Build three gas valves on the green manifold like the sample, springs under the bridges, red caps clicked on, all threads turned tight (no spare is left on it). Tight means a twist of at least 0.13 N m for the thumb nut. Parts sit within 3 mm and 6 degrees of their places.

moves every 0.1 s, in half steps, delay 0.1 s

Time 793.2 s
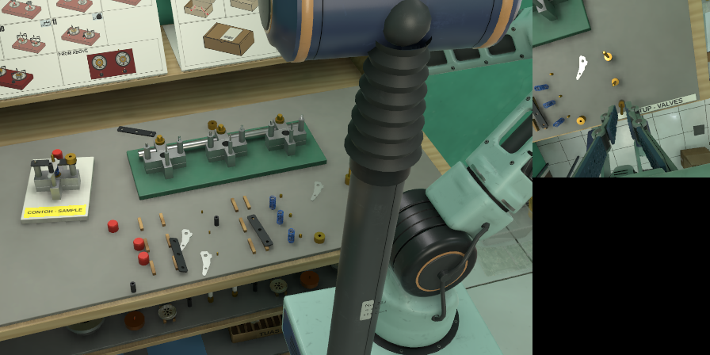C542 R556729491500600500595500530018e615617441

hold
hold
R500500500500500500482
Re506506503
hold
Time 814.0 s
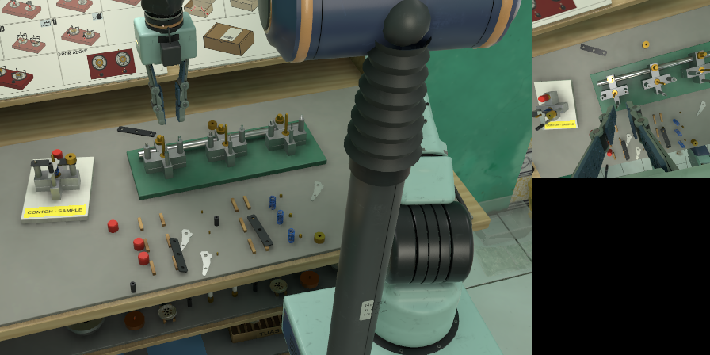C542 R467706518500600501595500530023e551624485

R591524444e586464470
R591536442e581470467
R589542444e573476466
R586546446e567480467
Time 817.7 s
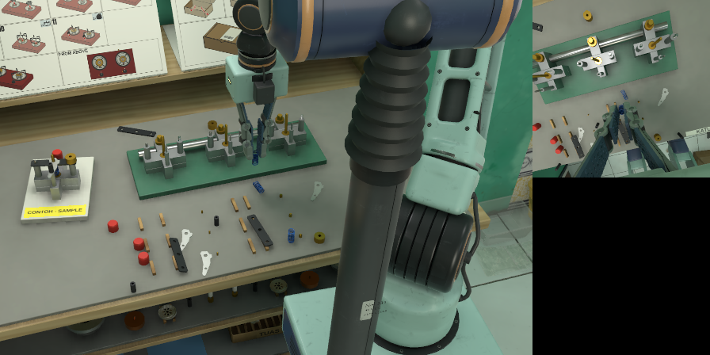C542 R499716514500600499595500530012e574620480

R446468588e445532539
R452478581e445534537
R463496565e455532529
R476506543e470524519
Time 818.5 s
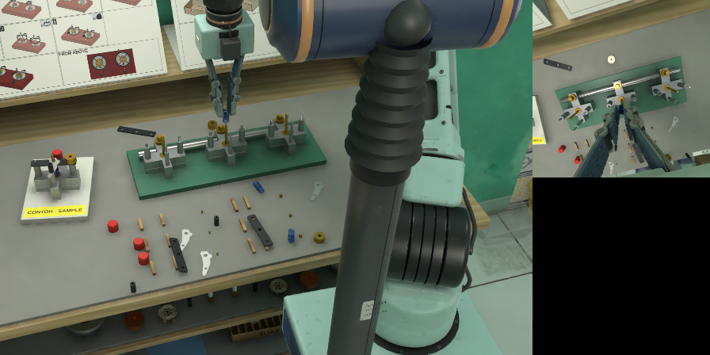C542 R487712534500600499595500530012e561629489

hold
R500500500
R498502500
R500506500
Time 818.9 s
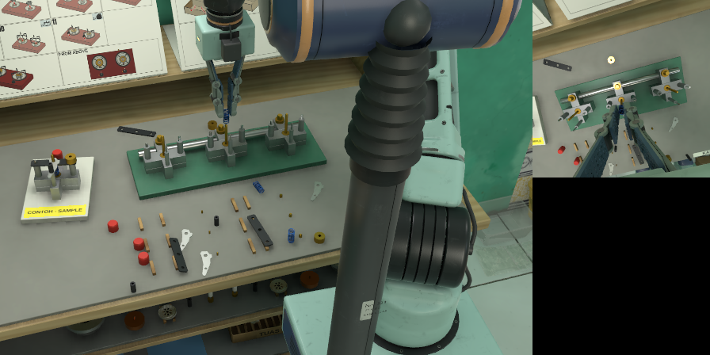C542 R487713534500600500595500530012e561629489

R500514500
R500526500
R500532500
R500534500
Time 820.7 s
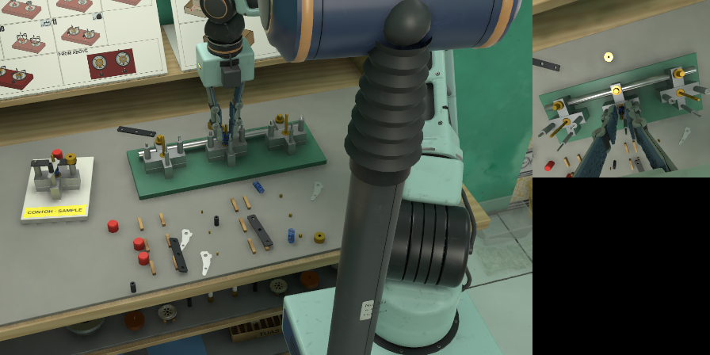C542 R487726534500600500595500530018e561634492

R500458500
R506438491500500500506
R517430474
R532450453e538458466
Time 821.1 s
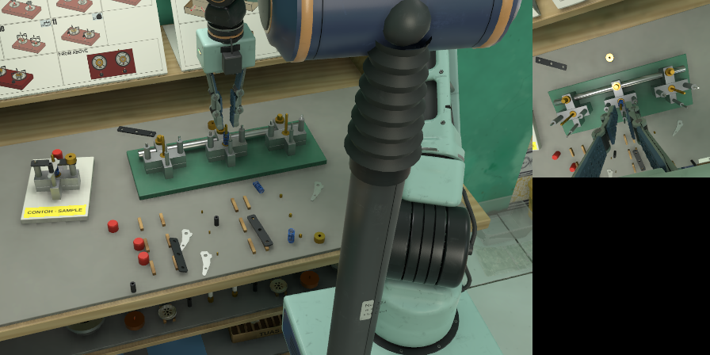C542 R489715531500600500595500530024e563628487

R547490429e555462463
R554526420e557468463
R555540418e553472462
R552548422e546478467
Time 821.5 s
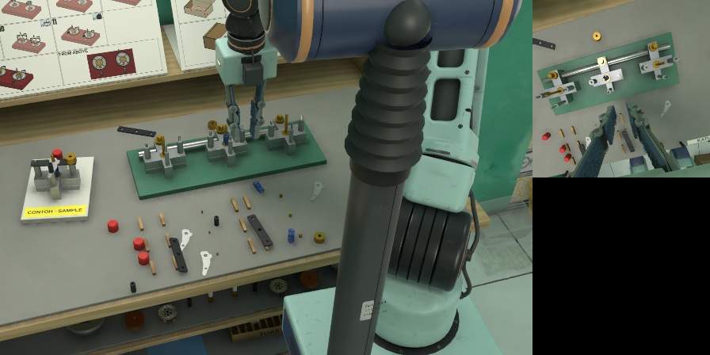C542 R498716517500600501595500530024e572621481

R552556424e539484472
R544556434e528492480
R530550452e515500492
R517536474
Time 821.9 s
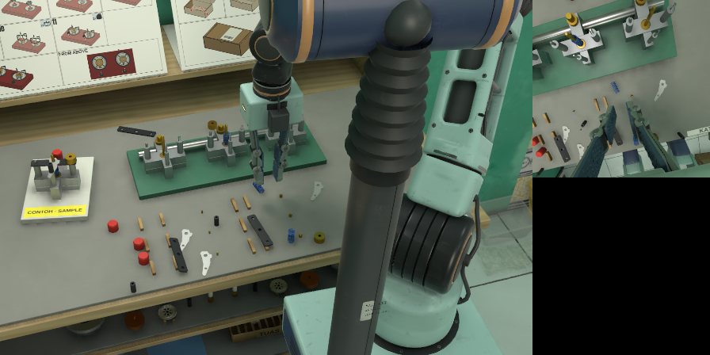C542 R509729501500600501595500530024e582617474

R508520491
R502508498
hold
hold
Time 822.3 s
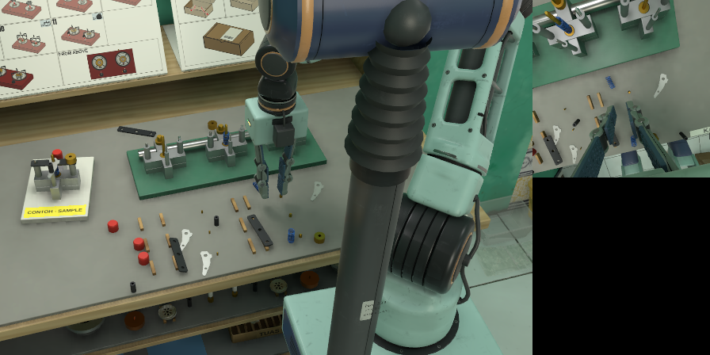C542 R510732499500600500595500530024e582618475

hold
R494486509500498500500
R488478522500494500500
R476490543500486500500
R468512559500482500500e478542547
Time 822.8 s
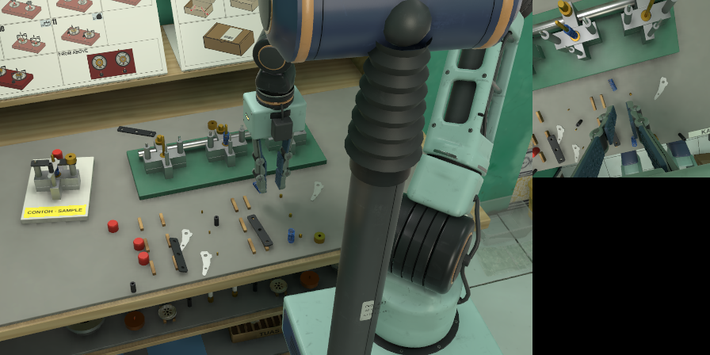C542 R508729503500600500594500533024e580619477

R473528550500486500500
R485534530500490500500
R492524513
R497512506
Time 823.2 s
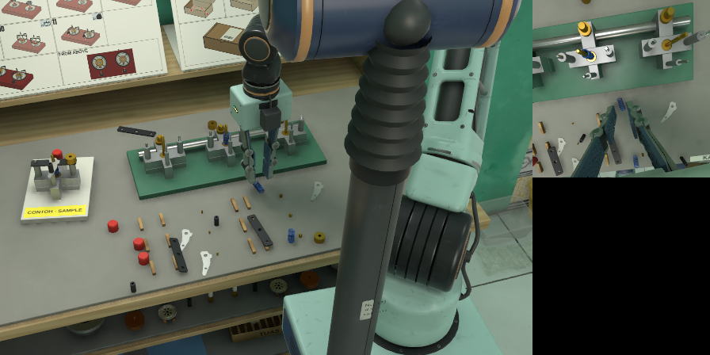C542 R503735512500600499590500543024e577627484

R500504500
hold
hold
hold
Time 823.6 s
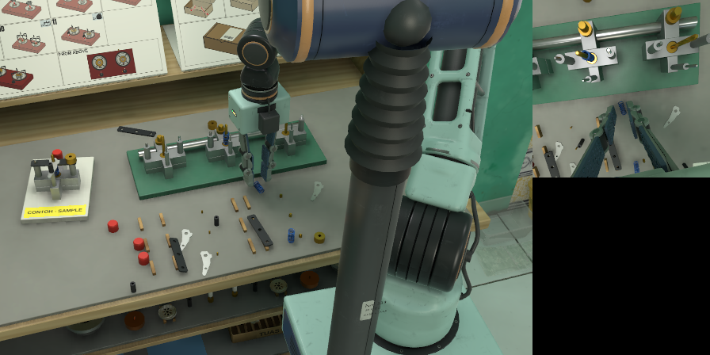C542 R503736512500600500590500543024e576627484

R502504500
R502510502500498500500
R502514502
R500516502
R500518500
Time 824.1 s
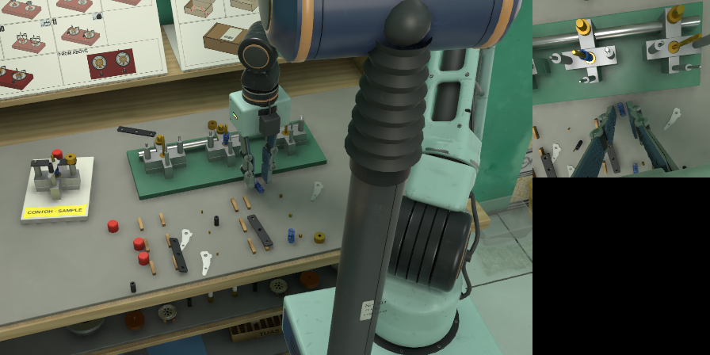C542 R503738513500600500590500543024e576628485

R500516500
R500510500
hold
hold
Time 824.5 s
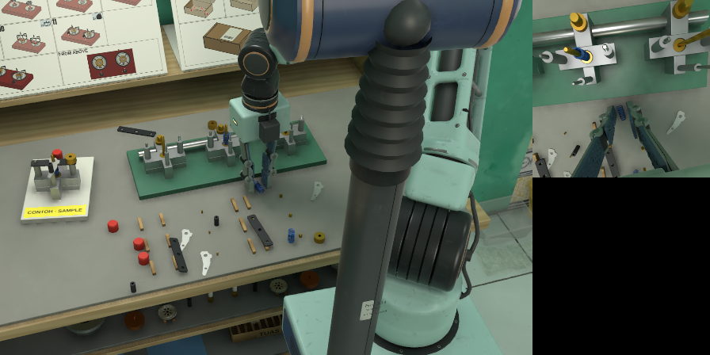C542 R503741513500600500590500543024e576629486

R500500500500498500484
hold
R500500500500500500500
hold
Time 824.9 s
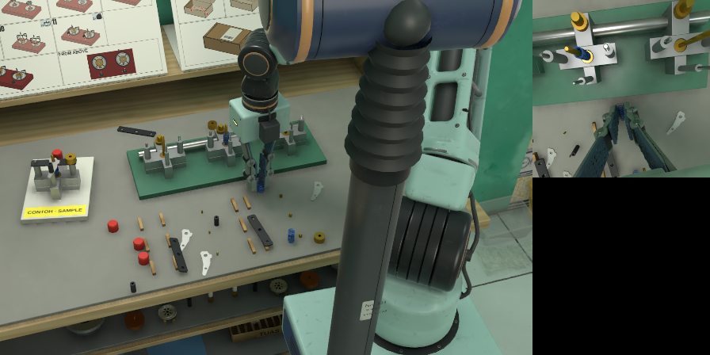C542 R503741512500600500590500544011e576629486

hold
hold
R500498500500500500496
R504482499500500500504e509494493
R513464494e519482481
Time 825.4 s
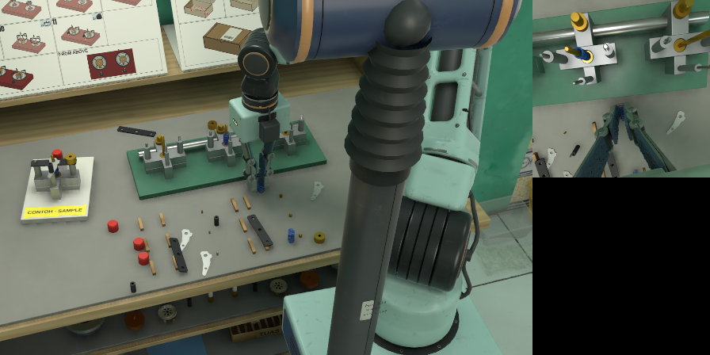C542 R503739512500600500590500544011e576628486

R542462481e541470464
R570472469502502500500e559464449
R587484464e569466441
R590496463e567474438
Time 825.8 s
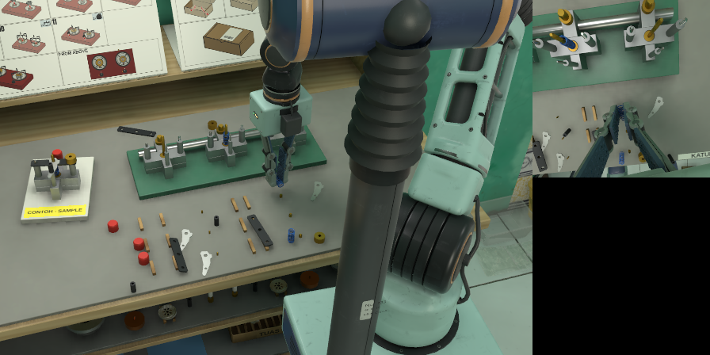C542 R517733506500600502590500543011e588621475

R590506463500500500500e563480440
R585514464e556486443
R566520473500502500500e539494462
R542526481e523502482
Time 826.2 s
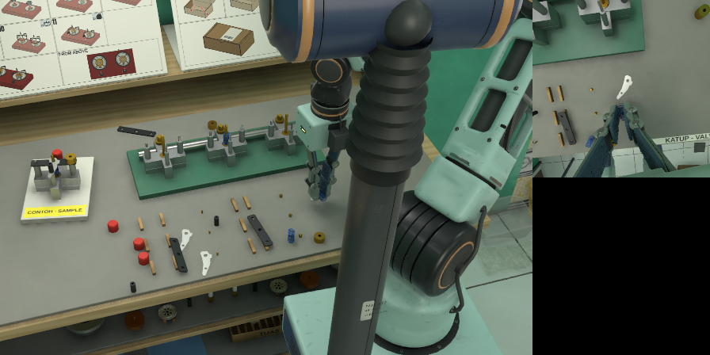C542 R535735499499600502590500543011e600618463

R522520492
R507512497
R500504500
hold
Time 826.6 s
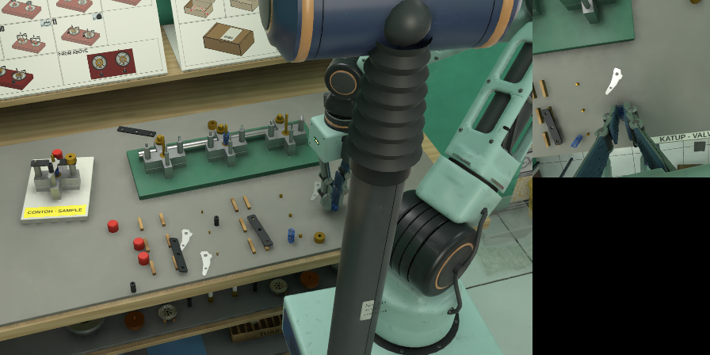C542 R538738498499600502591500542011e602618462

hold
R500504500
R500510500
R500512500
R500508500
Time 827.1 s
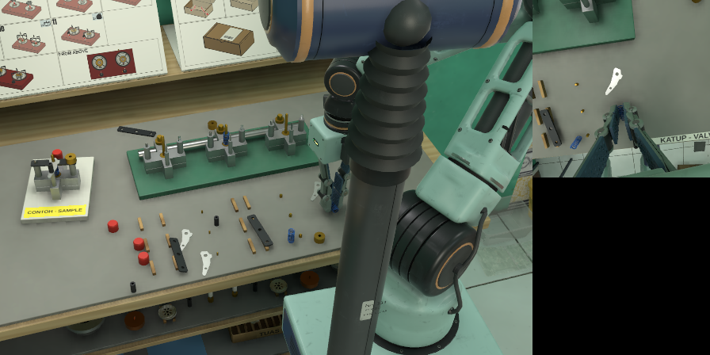C542 R538740498499600502591500542011e601619463

R500504500
R500502500500500500511
hold
hold
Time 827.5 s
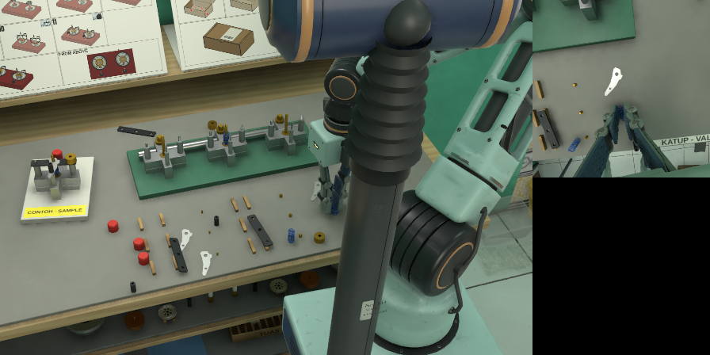C542 R538741498499600502591500542017e601619464

hold
R500496500
R500478500
R500462500
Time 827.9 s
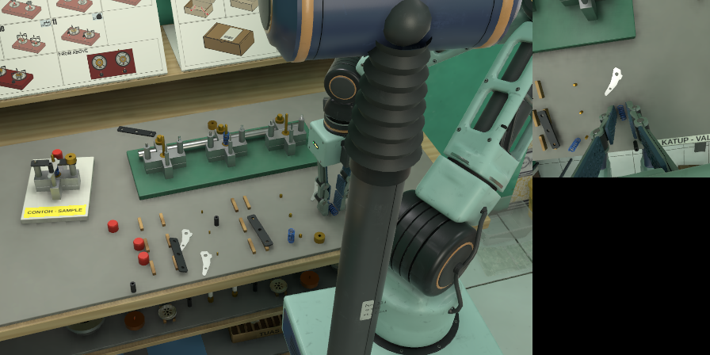C542 R538740498499600502591500542022e601618462

R500472500
R500492500
hold
hold
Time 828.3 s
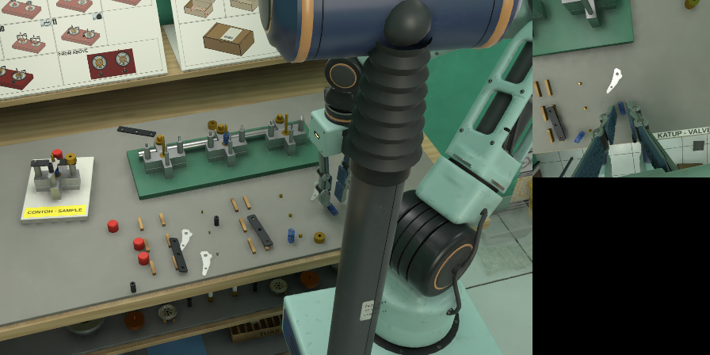C542 R538735498499600502591500542022e601616460

R501500496498500500500
R503500494496500497500
R503502496
R500504498
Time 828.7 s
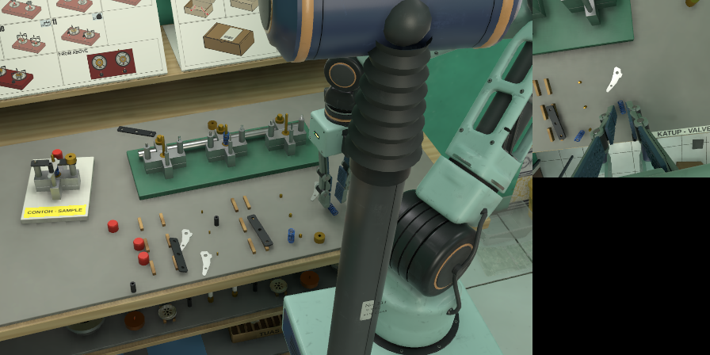C542 R538735497500600500591500542022e601617460

R500504500
hold
hold
hold
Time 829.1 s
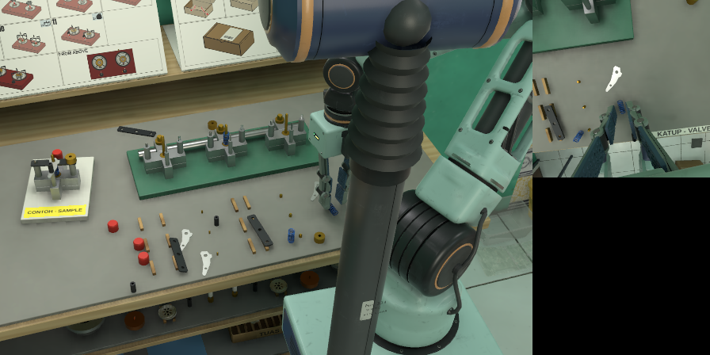C542 R538736497500600500591500542022e601617461

R500504500
R500508498500502500500
R500512498
R500516500e504512511
R500518500e504514513
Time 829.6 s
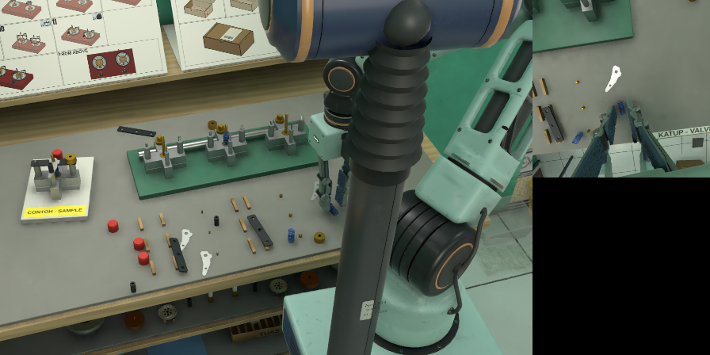C542 R538738497500600500591500542022e601618463

R502516500e500508510
R500510500e499504506
Re500500502
hold
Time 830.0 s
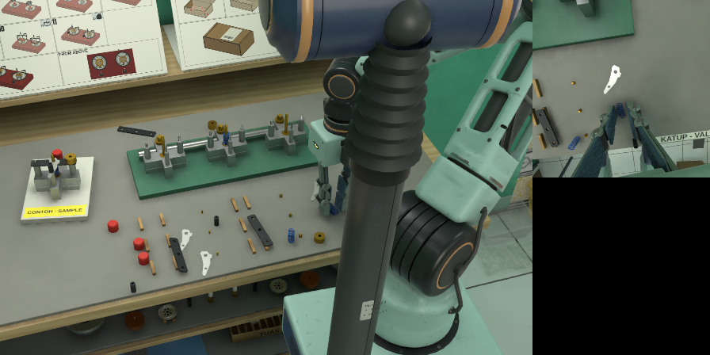C542 R538741497500600500591500542022e601619464

R500500500500500500485
hold
hold
hold
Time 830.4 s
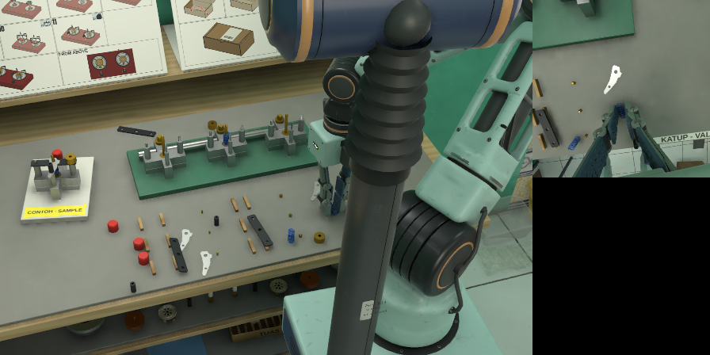C542 R538741497500600500591500542011e601619464

hold
hold
R500498500500500500504
R500490500
R500482500
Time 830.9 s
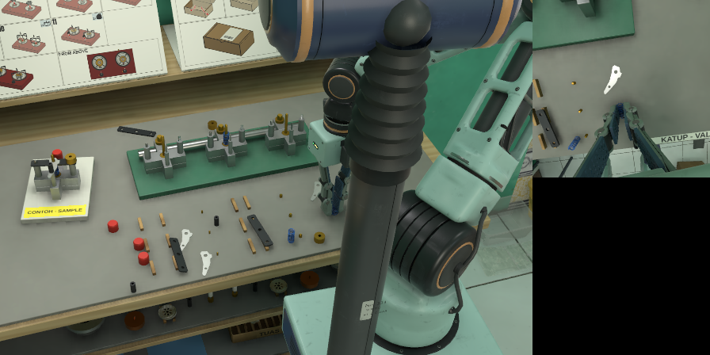C542 R538740497500600500591500542011e601619463

R502484498502498500500
R504492499502498502500
R502500500502500502500
R500504500
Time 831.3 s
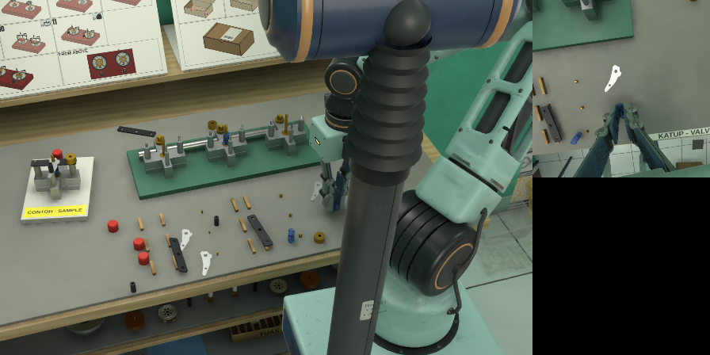C542 R539737497499600501591500542011e602617461

R500504500
hold
hold
R498506500
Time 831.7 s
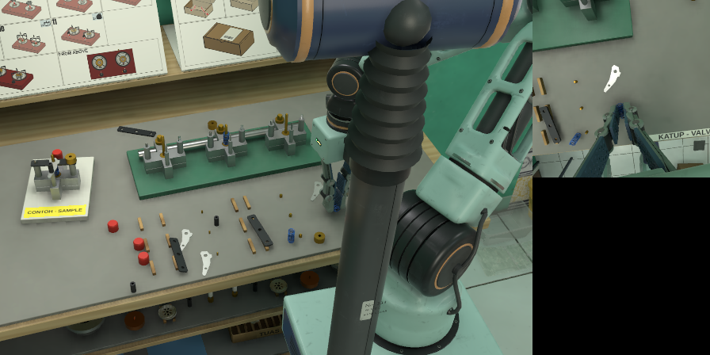C542 R539738497499600501591500542011e602618461

R500510500
R500510500
R500508500
hold
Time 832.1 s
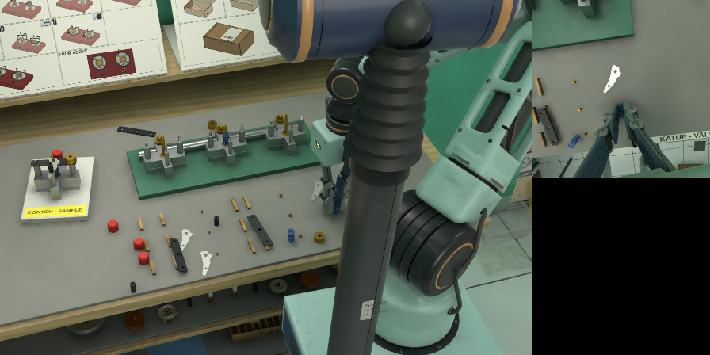C542 R538740497499600502591500542011e601618462

R500502500500500500511
hold
hold
hold
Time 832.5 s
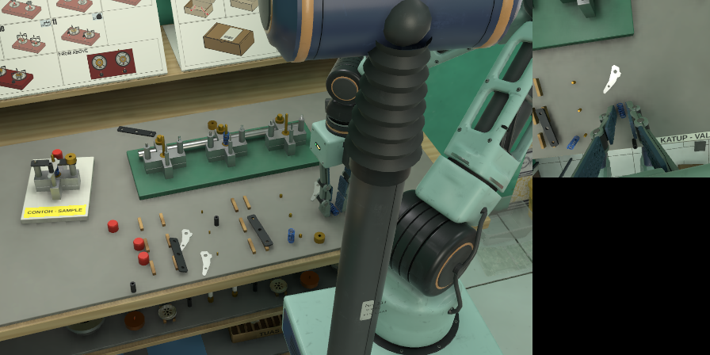C542 R538740497499600502591500542022e601618463

R500496500
R500478500
R500462500
R502472500
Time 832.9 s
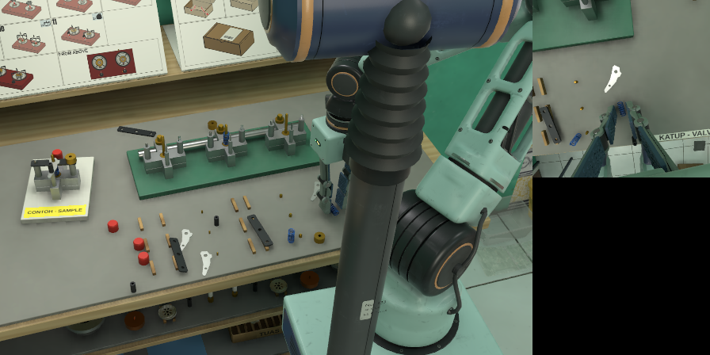C542 R538736497499600502591500542022e602616460

hold
hold
hold
hold
R496500499498500500500
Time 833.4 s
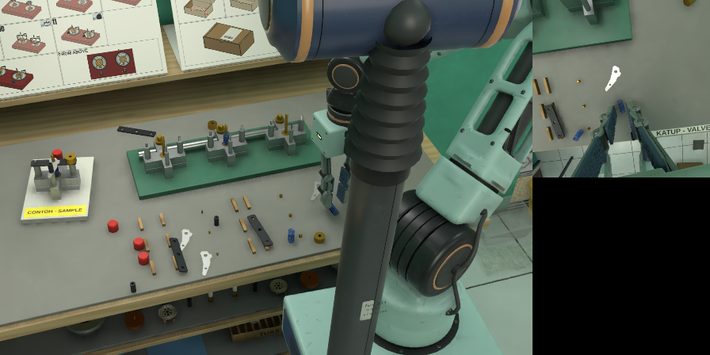C542 R539735497499600502591500542022e602616459

R496500501496500497500
R498504502
R498506500e503508507
hold
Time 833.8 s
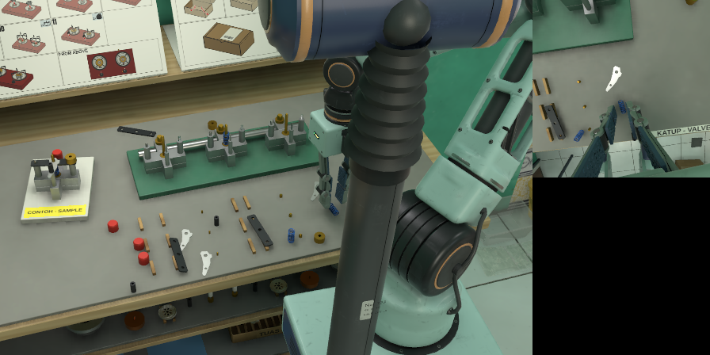C542 R538736497500600500591500542022e601617461

hold
hold
R502504500
R504508501
R504512499
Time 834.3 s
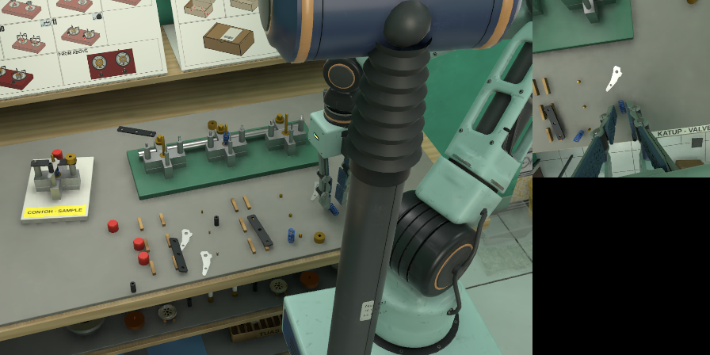C542 R538736497500600500591500542022e601617461

R502516498
R500518500
R500518500
R500510500
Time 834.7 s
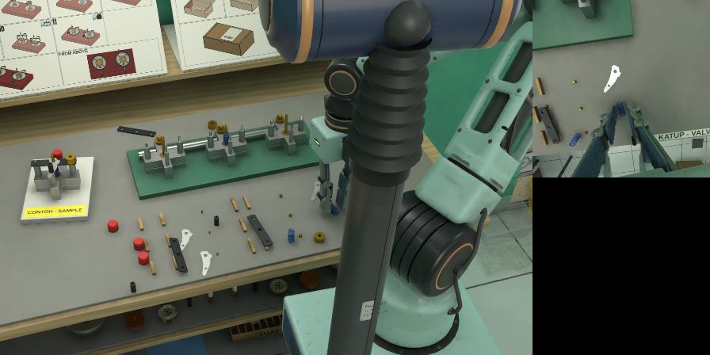C542 R539740497500600500591500542022e601619463

hold
hold
R500500500500500500486
hold
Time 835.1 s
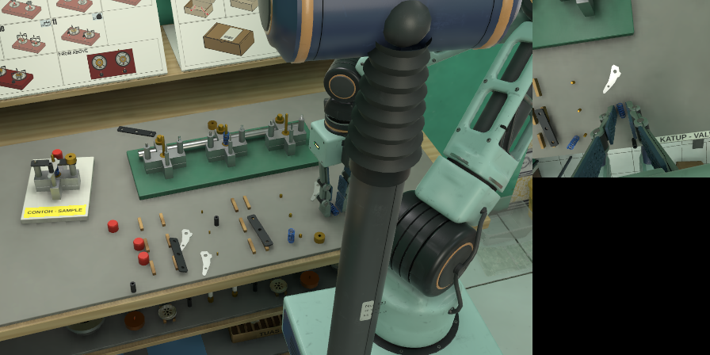C542 R538740497500600500591500542022e601619463

hold
hold
hold
hold
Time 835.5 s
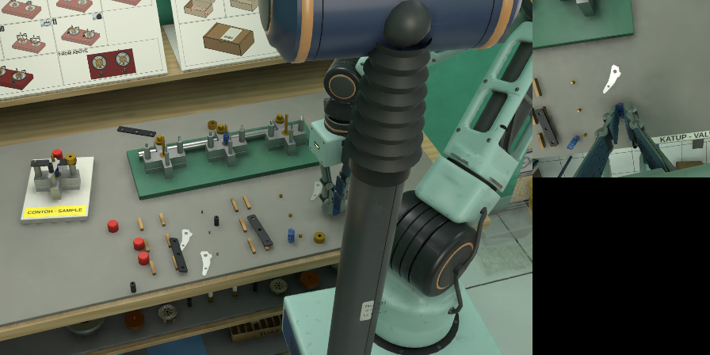C542 R538741497500600500591500542011e601619464

R500498500500500500496
R500490500500500500504
R500482500
R500484500502500502500
R502492498504500503500
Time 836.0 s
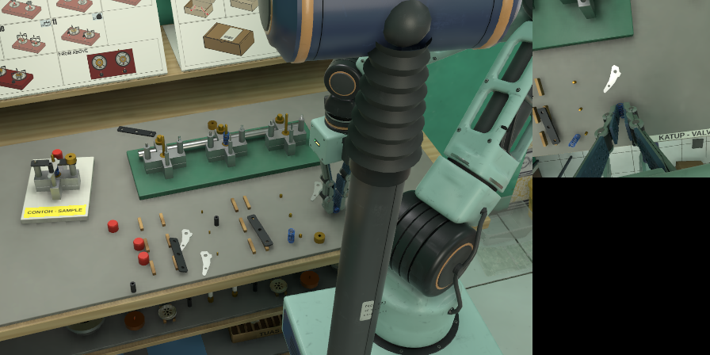C542 R538738497500600500591500542011e601617461

R502500498
R500504502
hold
R498502500
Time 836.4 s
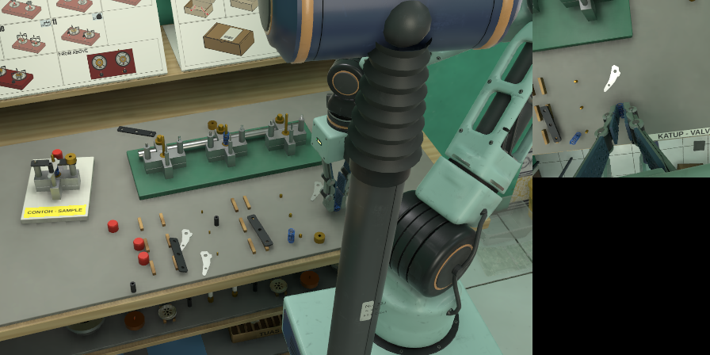C542 R539738497499600502591500542011e602617461

hold
R500500500
hold
R500504500
R500510500
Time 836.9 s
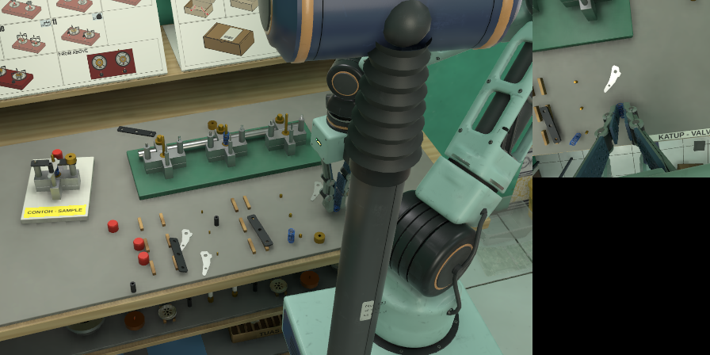C542 R539738497499600502591500542011e601617461

R500510500
R500508500
hold
R500502500500500500511
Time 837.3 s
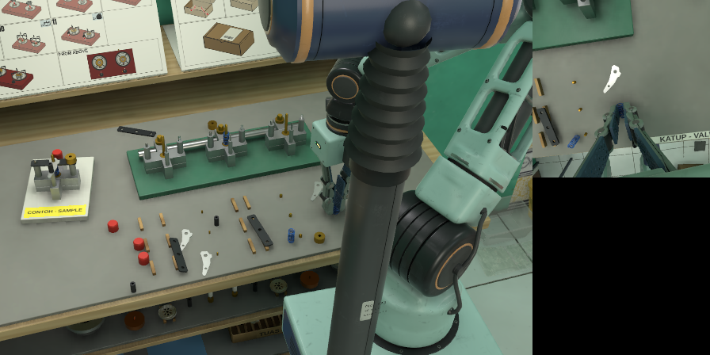C542 R539740497499600502591500542011e601618462

hold
hold
hold
R500496500e504502501
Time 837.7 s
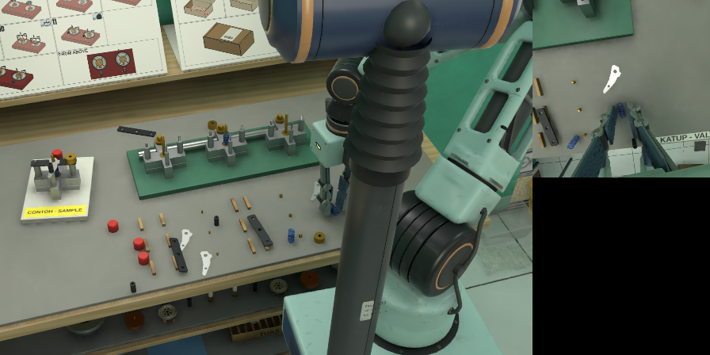C542 R539740497499600502591500542022e601618462

R500478500e508496489
R502464500
R502474498
R500490500
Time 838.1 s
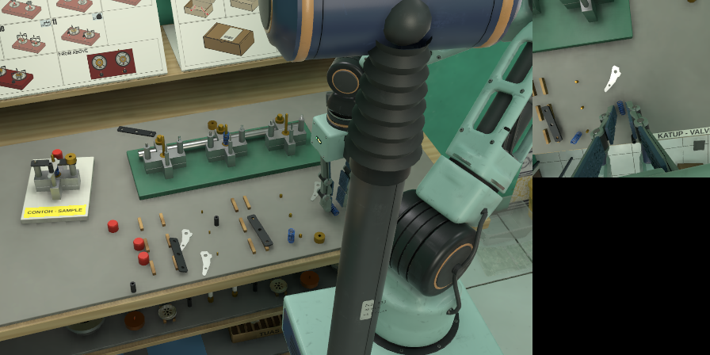C542 R539735497499600502591500542022e602616459

hold
hold
hold
R498502500498500498500
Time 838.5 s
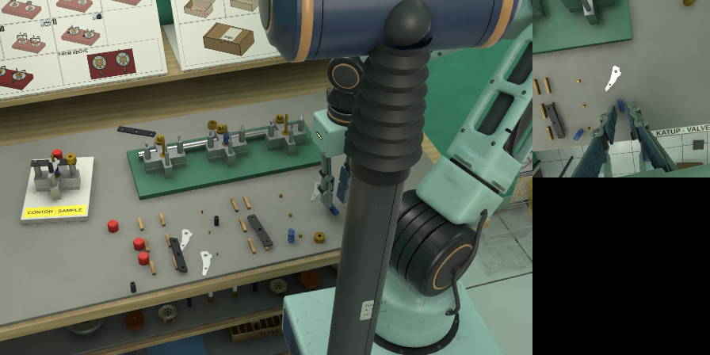C542 R539735497499600502591500542022e602616459

R496504499
R496504501498500500500
R498504500
R500504500
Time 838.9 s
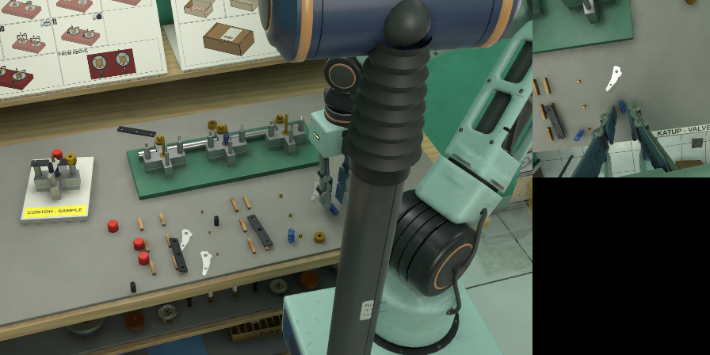C542 R538736497500600500591500542022e601617461

hold
hold
hold
R502504498500502500500
R504508499500504500500
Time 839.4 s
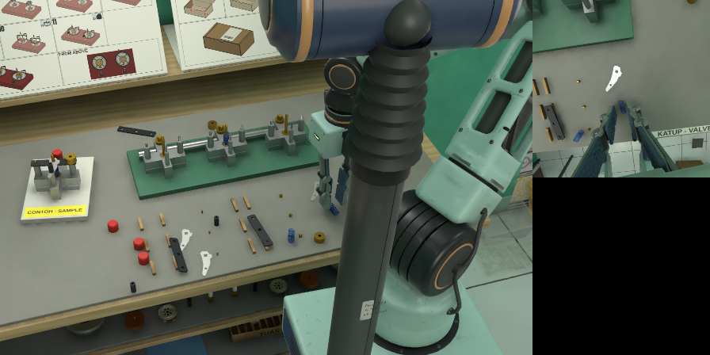C542 R538736497500600500591500542022e601617461

R504514501
R502516500
R500518500
R500516500
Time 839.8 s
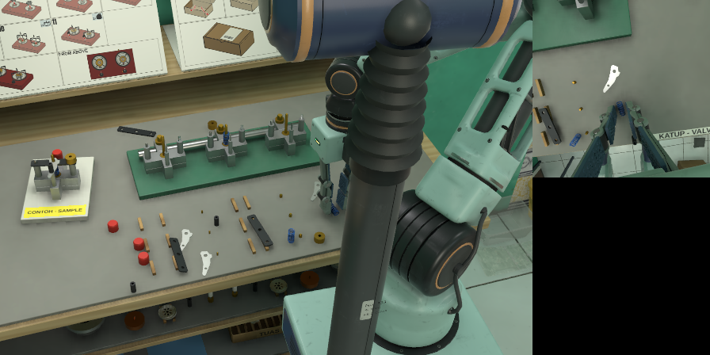C542 R539739497500600500591500541022e601617462

R498510500
hold
hold
R500500500500500500485
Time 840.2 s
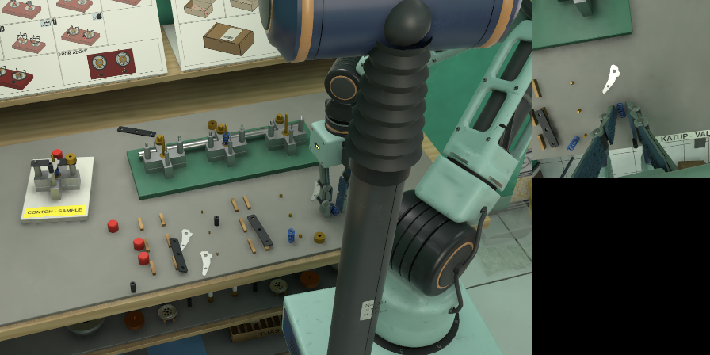C542 R539741497500600500591500541022e600618463

hold
hold
hold
hold
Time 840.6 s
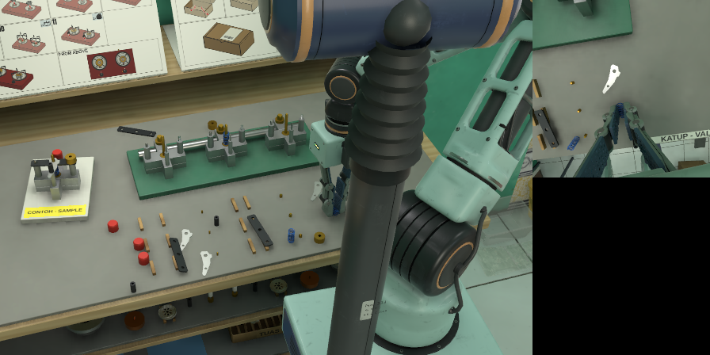C542 R539741497500600500591500541011e600618463

hold
R500498500500500500504
R500486500
R502474500e509494483
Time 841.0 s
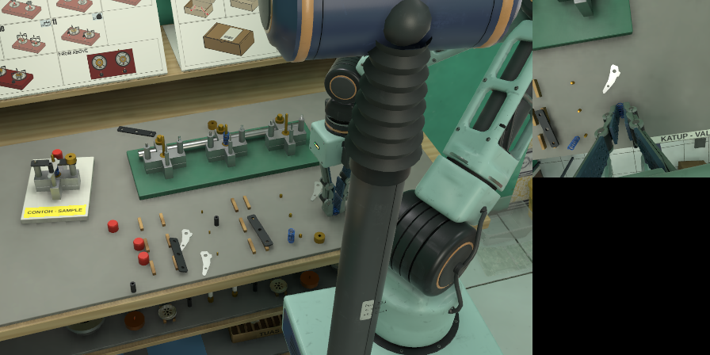C542 R538740497500600500591500541011e600617462

R500484498504498501500
R500500498506496503500
R498506500
R500506500
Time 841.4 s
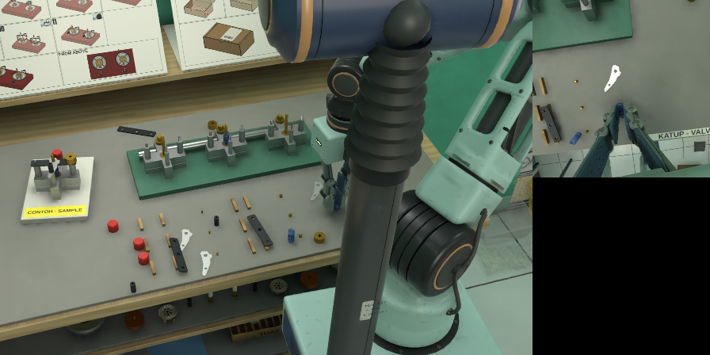C542 R539738496499600503591500542011e602617460

hold
hold
hold
R500506500
R500510500
